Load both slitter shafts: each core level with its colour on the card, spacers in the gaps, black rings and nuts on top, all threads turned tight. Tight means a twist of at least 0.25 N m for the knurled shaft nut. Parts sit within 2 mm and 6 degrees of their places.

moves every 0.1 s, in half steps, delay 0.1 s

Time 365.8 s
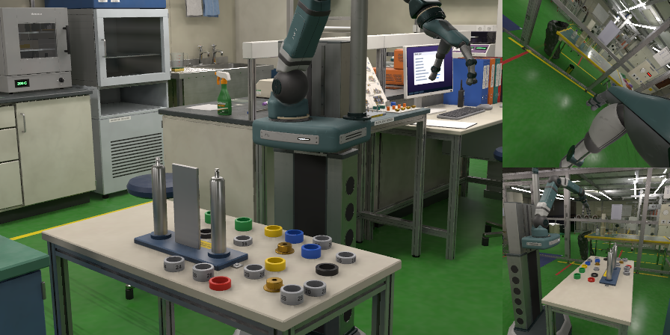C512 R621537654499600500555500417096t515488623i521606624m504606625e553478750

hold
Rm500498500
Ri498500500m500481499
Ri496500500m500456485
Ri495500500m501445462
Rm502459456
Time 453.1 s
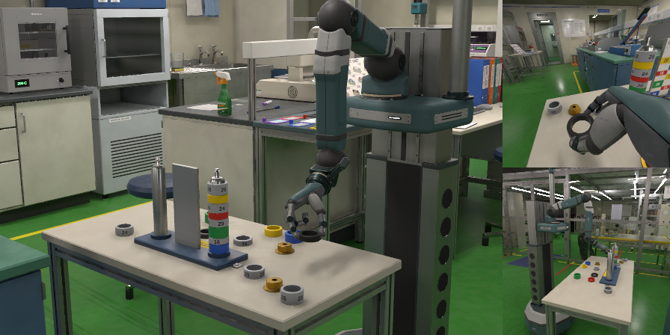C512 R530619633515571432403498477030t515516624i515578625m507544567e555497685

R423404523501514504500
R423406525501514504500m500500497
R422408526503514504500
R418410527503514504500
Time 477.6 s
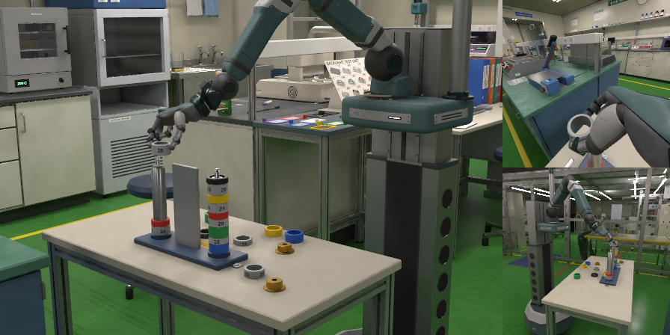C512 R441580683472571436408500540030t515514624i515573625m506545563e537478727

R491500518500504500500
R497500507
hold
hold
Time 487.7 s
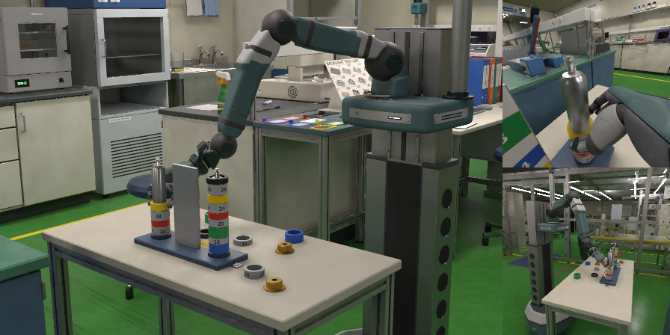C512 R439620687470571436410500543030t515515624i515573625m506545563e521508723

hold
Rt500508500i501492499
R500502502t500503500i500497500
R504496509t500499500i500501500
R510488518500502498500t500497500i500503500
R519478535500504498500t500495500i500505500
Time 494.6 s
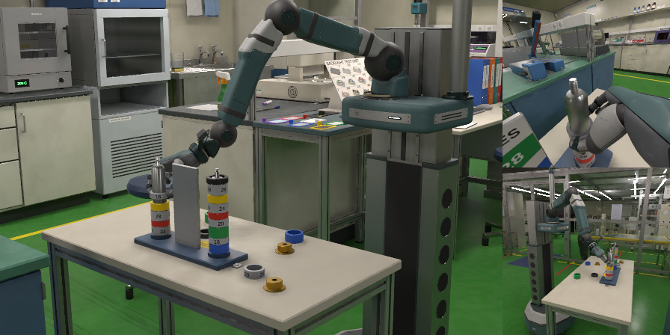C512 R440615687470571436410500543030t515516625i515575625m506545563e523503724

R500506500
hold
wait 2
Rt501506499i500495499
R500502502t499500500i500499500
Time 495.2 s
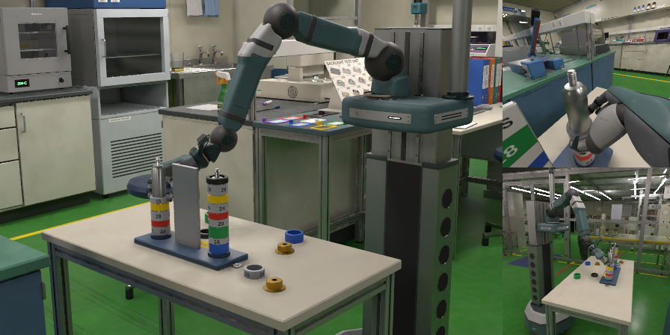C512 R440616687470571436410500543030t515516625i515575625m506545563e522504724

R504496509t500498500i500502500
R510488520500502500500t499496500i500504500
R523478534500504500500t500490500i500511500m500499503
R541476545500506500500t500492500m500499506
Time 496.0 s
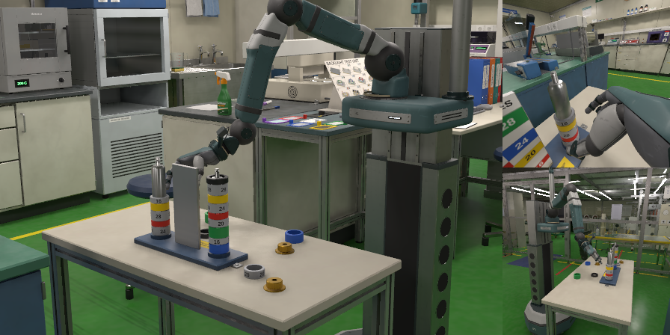C512 R458614697468571437411500545043t515507625i515587625m506543572e526495726

R626534497500492498500
R626536496500490498500m500500501
R625536494500490500500
R625536494500488500500
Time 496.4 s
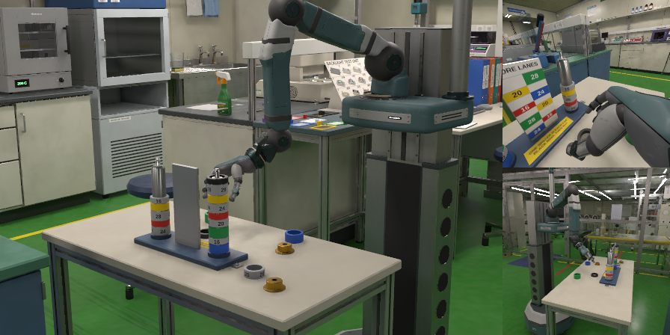C512 R485621697472571435408500539043t515507625i515587625m506543574e525499721

R625536494500486500500
R624536496500486500500
R619534495500486500500
R611532494498484498500
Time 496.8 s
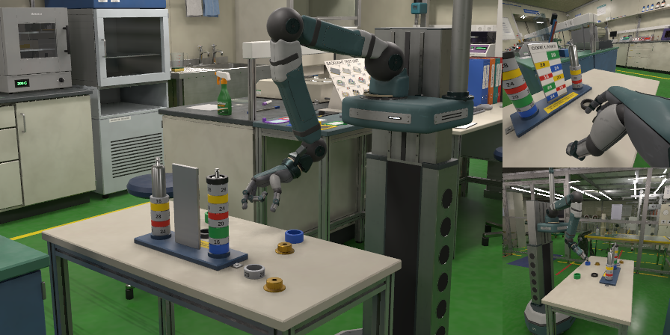C512 R512629697479571433405500530043t515507625i515587625m506543574e524513711

R589526495500486498500
R564518495500488500500
R536510497
R516504499
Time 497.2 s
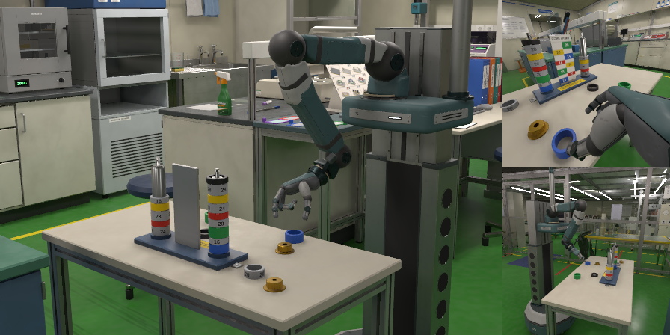C512 R530633696485571431402500521043t515507625i515587625m506543574e526524704

hold
R502500498
R500500498500500500500
hold
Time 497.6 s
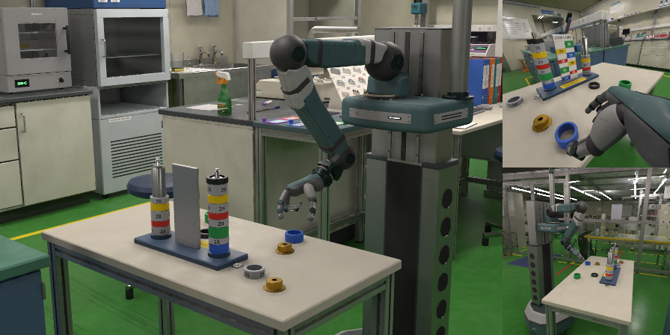C512 R531634696486571431402500520043t515507625i515587625m506543574e526524704

R499504496t500503500i500495500
R498520480500496500500
R495536464500490500500i500495500
R494540460500490500500t500503500i500495500
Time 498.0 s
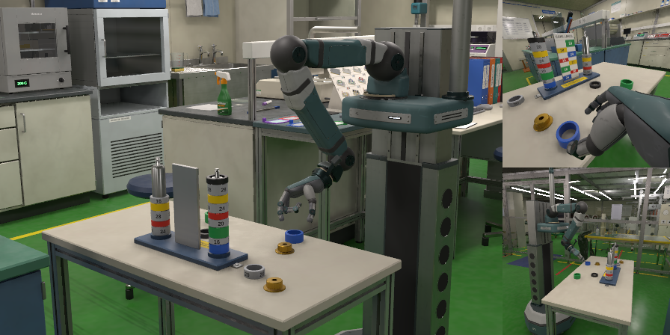C512 R530637693487570430402500518039t515509625i515582625m506543574e528527701

R495534466500492500500i500495500
R496522480t500503500i500495500
R498510490500498500500t500503500i500495500
Rt500504500i500495500
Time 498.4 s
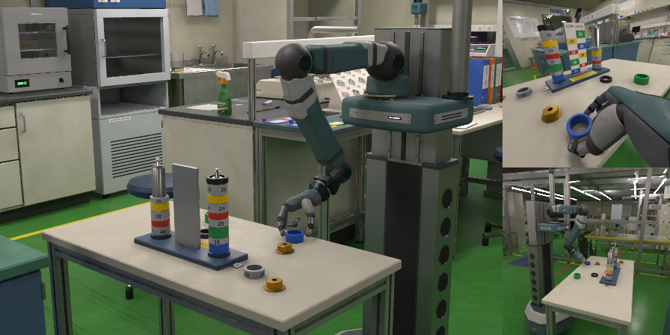C512 R529643687491570430401500513033t515512625i515577625m506543574e530530698

Rt500504500i500495500
Rt500501500i500499500
R500500500t501505499i501495499m500500499
Rt501510499i501491499m500500497
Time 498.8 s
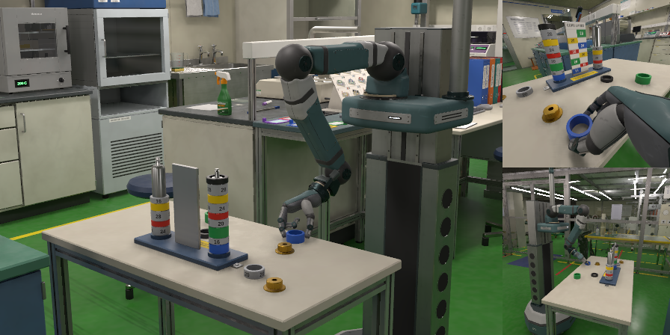C512 R529643687491570430401500513031t515513625i515574625m506543574e530530698

R500496500
R500486500t501511499i501489498m500500497
R498474500m500500497
R480452500500504500500i501489498m500500497
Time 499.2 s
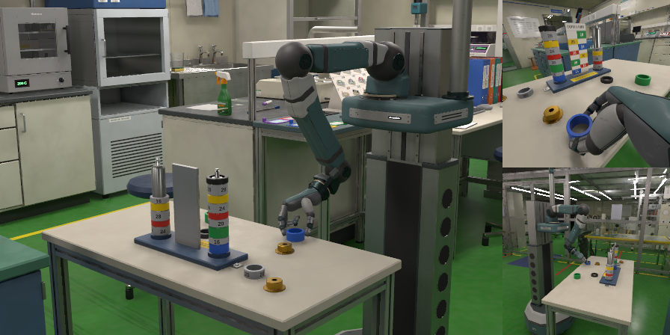C512 R529639687491571430401500513029t515514624i515573625m507543569e530527698

R459434500500506500500m500500497
R434420499500510502500
R418414500500512502500m500500497
R411410501500512502500
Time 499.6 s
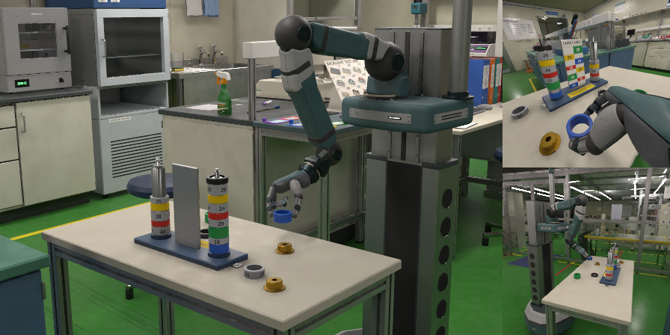C512 R516624686486571431402499520029t515514624i515573625m507543567e530505706

R409410502500512502500m500500497
R406412500500512502500
R406414500501510504500
R404416501501510504500m500501499
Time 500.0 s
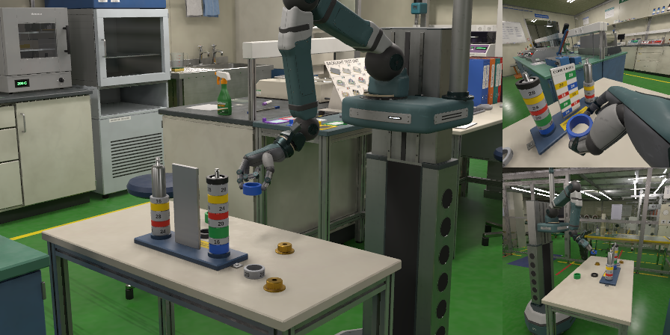C512 R496605686479570432404498527029t515514624i515573625m507543564e537483717

R403416503500510502500
R398418502500510502500
R394424503500510502500
R388438502500510500500
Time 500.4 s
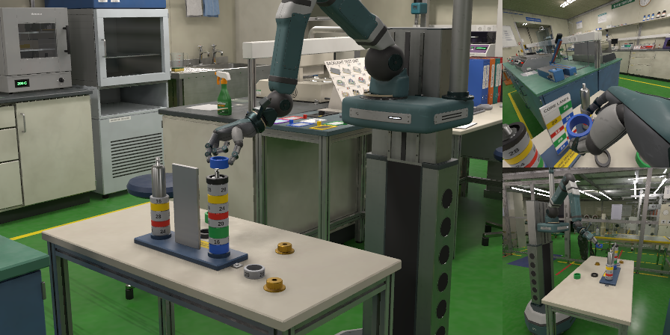C512 R474587686473570434406497534030t515514624i515573625m507544563e544472726

R382452503500510498500
R382470503500510498500
R387488504500508498500
R409500506500508498500
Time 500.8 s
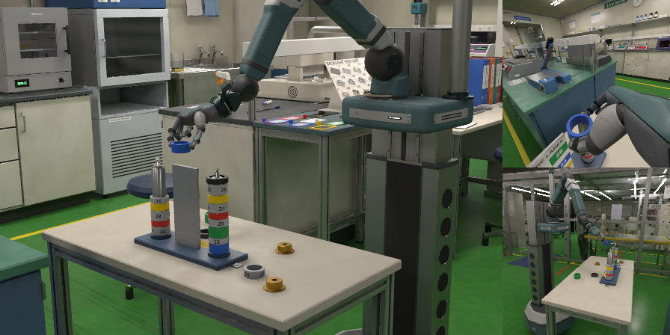C512 R449580686471570435408499540030t515514624i515573625m507544563e540474728

R434506505499506496500
R464506503
R484504503
hold
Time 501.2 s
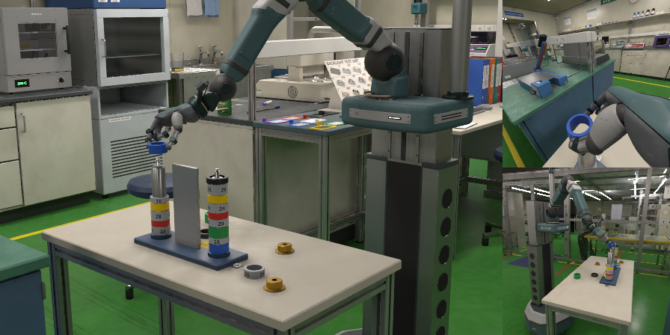C512 R440581687470571436409500543030t515514624i515573625m507544563e536479728

hold
hold
hold
R500512502
R500524502
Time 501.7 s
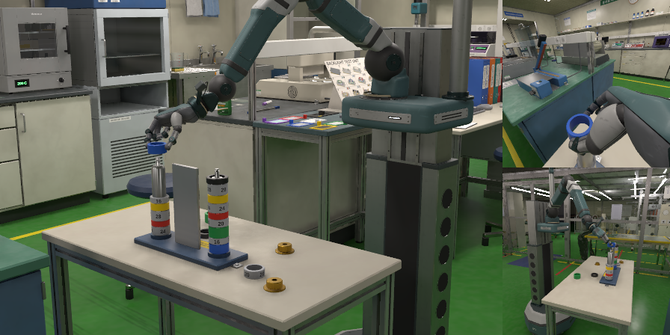C512 R440582687470571436410500543030t515514624i515573625m507544563e536479728

R500538502
R500548502
R500560502
R500566500
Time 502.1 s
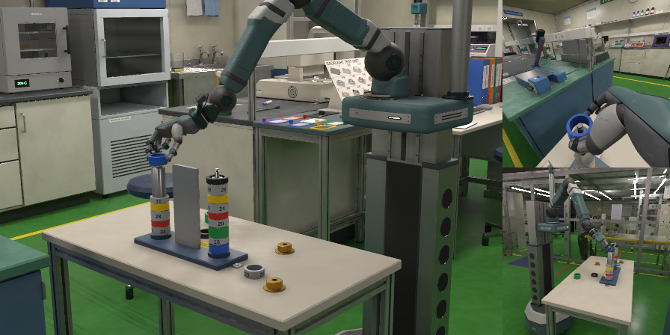C512 R440592687470571436410500543030t515514624i515573625m507544563e531486726

R500572500
R500572500
R500560502
R500542502
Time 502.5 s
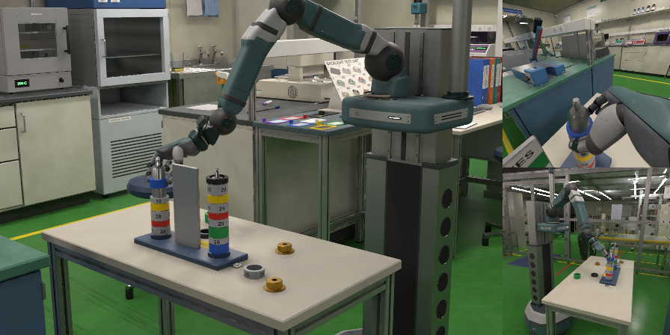C512 R440608687470571436410500543030t515514624i515573625m507544563e525496725

R500524502
R500512502
R500506502
R500502500500500500500
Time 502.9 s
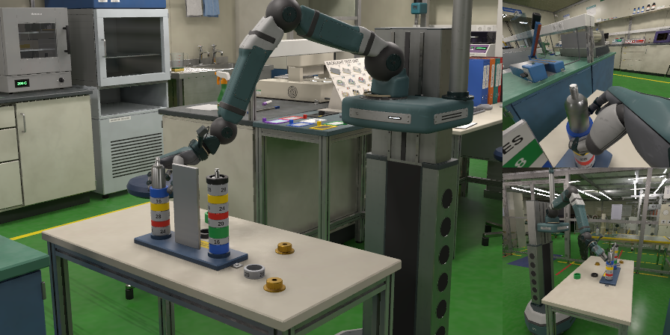C512 R440611687470571436410500543030t515514624i515573625m507544563e524499724

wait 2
R500502500t500506499i500495499
R500502502t499500500i500499500
R504496509500502500500t500498500i500502500
R510488518t500496500i500504500
R520478531500504500500t500490500i500513500m500499503
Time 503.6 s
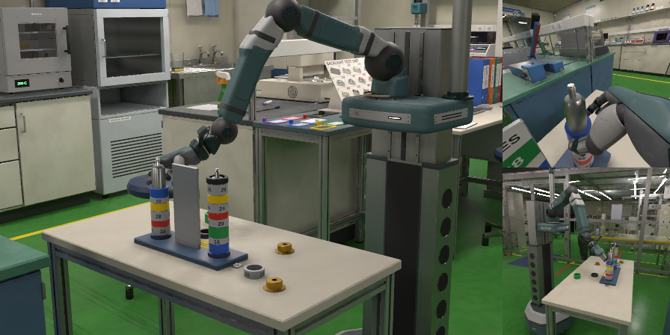C512 R441610689469571436410500544033t515512624i515575625m507544563e524498725

R538476537500504500500t500494500m500500506
R565488522498500502500t500497500i500508500m500499507
R589504497498496502500m500500506
R604516471498490502500m500500505
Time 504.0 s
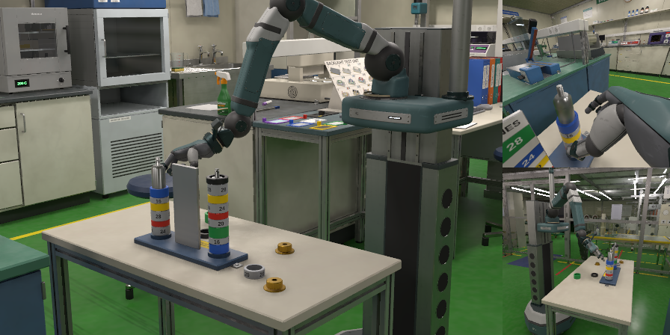C512 R457608693469570436410499543044t515506624i515587626m507543571e528491726

R609524452499484504500
R606530438501480504500m500500502
R600532429500478502500
R597534424500476502500
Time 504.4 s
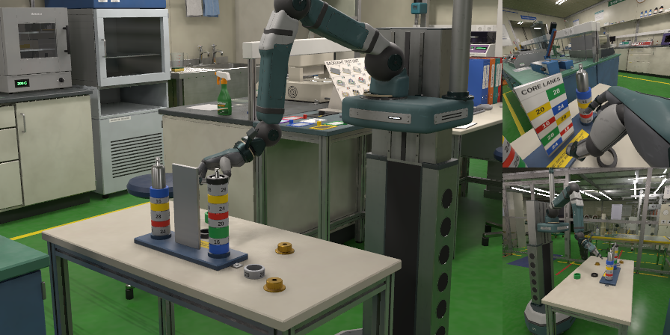C512 R476613682475569432405497531044t515506624i515587626m507544574e530493717

R594536420501474504500
R589536415500472502500
R584538408500472502500
R572542400500472500500
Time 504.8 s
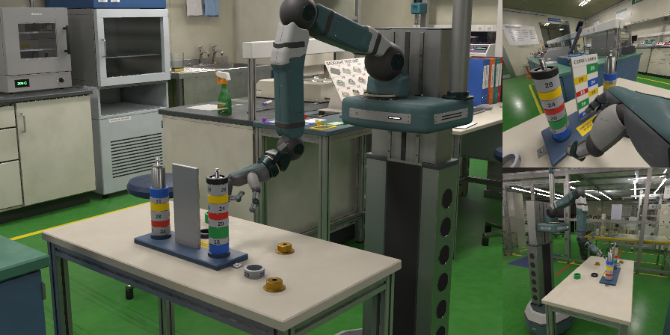C512 R496621664487569429401494512044t515506624i515587626m507543574e534500703

R557546395502476498500
R530546394501480494500
R506544399501486494500
R492536418501492494500
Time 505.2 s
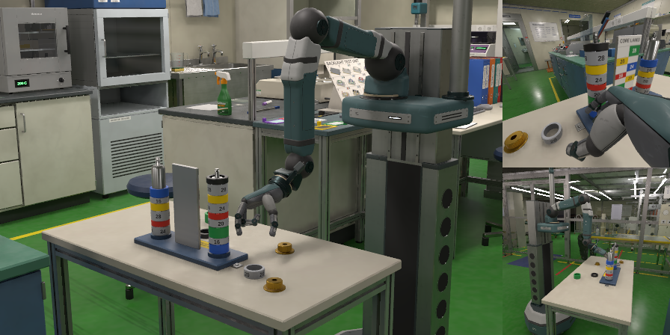C512 R503632640501570429400498496044t515506624i515587626m507543574e540510691

R486524442501496494500
R488512468501498496500
R493504487
hold
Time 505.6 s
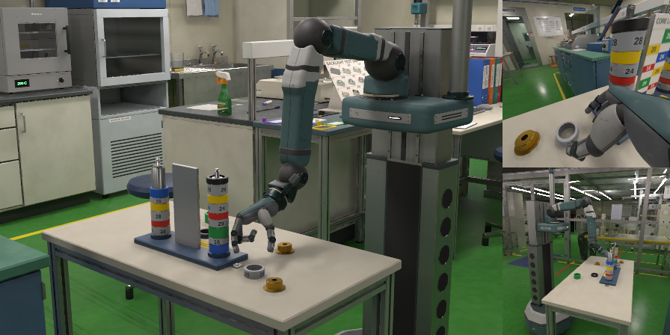C512 R501635634504571429400500495044t515506624i515587626m507543574e541514688

hold
R500500502
hold
R500504498t500504500i500496500
R500520482500498500500
R503536465500494500500t500504500i500496500
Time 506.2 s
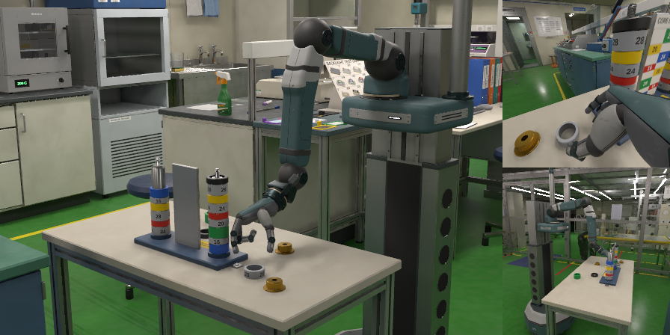C512 R501635633504571429400500495041t515508624i515585626m507543574e541516688

R504540460500494500500t500504500i500496500
R504534467500496500500i500495500
R502520479t500504500i500495500
R500508490500498500500t500503500i500495500
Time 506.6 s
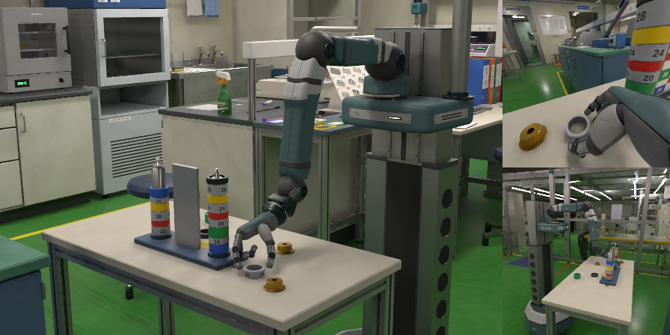C512 R502643625507571430400500491034t515512624i515579626m507543574e542524685

Rt500504500i500495500
Rt500504500i500495500
R498500500t501500500i500499500
Rt501504499i501495499
Rt501508499i501491498m500500497
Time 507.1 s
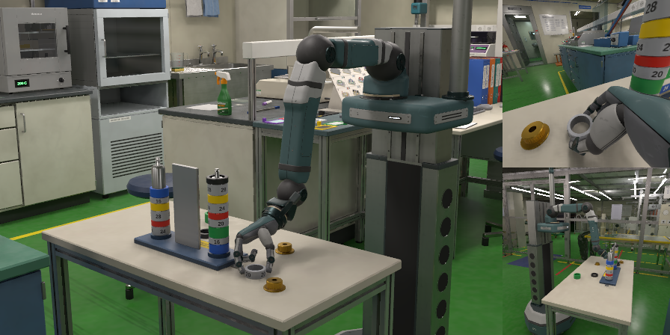C512 R502644625507571430400500491030t515514624i515575626m507543574e543524685

R500498502t500510499i501490498
R500486502t500511499i501490499m500500497
R501468504m500500497
R505448527498504500500m500500497
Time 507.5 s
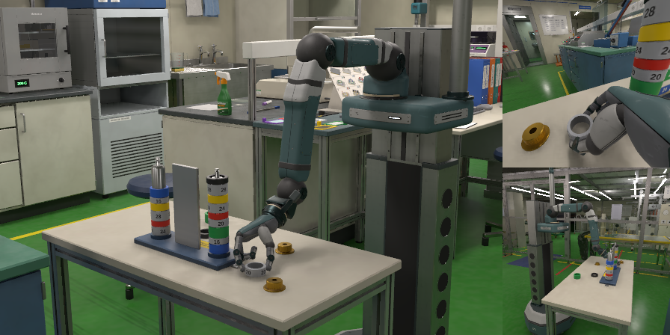C512 R502641625507571430400500491029t515515624i515574626m507544570e543521685

R509432555496508501500m500500497
R510418580496512501500
R506412595496514499500m500500497
R495408599496516501500
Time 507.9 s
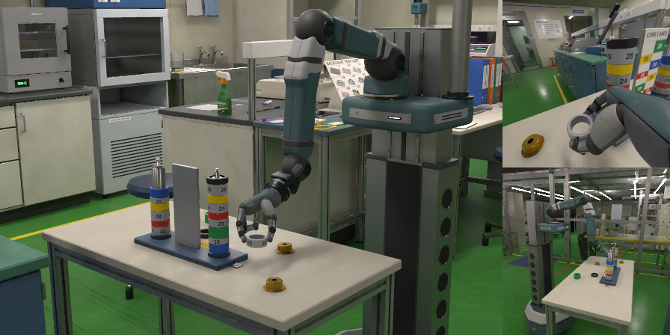C512 R503624641501569427400500499029t515515624i516574626m507544567e542503692

R480406596496518501500
R462406587498520500500m500501498
R445406580498520502500
R427410572500520502500
